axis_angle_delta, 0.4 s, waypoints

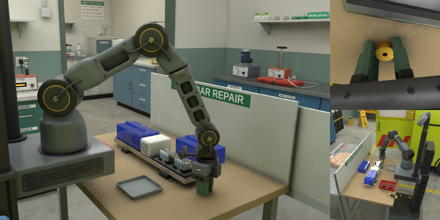R 433 -243 15, 1 0 -100, 93 36 1, 23. Base. Camera -241 -951 513, 57 79 -23, 81 -58 2

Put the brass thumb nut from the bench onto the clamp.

position: -0.2 1.4 3.0; rotation: 0.00 0.00 1.00 5.3; gripper: 1.8
base: 0.1 0.0 -0.1
